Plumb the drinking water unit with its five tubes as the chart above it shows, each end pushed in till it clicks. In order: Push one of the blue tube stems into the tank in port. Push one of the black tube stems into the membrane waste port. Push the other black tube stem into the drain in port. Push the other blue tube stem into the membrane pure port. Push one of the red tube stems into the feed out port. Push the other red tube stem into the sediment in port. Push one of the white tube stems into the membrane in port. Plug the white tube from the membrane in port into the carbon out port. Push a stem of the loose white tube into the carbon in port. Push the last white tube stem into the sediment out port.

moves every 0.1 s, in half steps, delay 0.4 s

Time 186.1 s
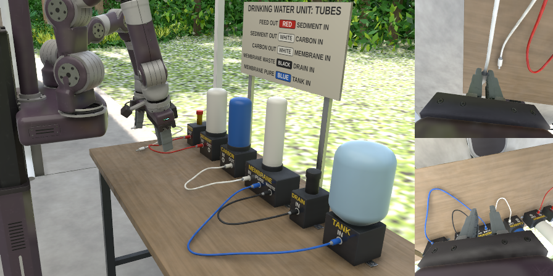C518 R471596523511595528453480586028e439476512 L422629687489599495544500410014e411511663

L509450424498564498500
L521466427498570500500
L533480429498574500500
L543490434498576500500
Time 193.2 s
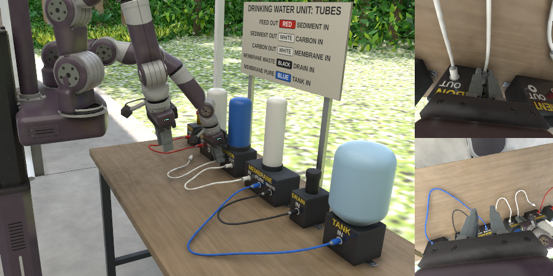C518 R471596523511595529453480586028e439476512 L514645620523597512456500590014e451542609

hold
L496498500
hold
hold
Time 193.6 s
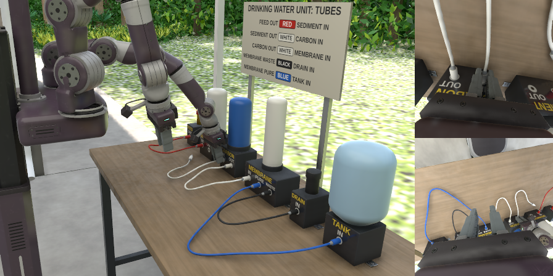C518 R471596523511595529453480586028e439476512 L514645620523597512456500590014e450542609

hold
hold
L500500502
L502502502500500498508
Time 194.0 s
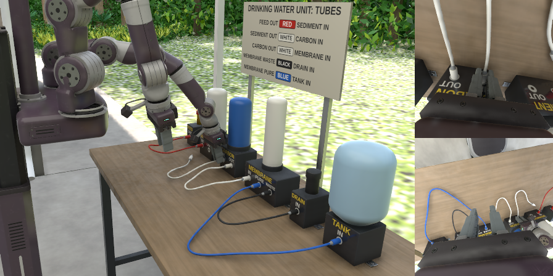C518 R471596523511595529453480586028e439476512 L514645620523597512456500590014e450542609

L502502504
L502502504500500500510
L504502504500500500509
L500498500500500500504
L492486498
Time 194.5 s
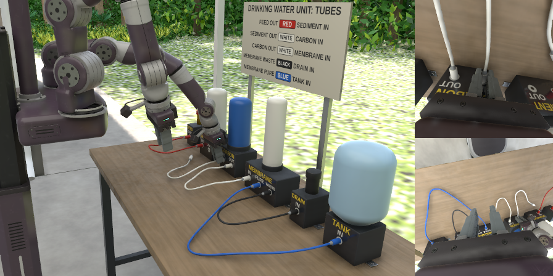C518 R471596523511595529453480586028e439476512 L514645620524596512456500590014e450542609

L484476493
L474464491500498500500
L466456492500494500500
L460458504500482500500
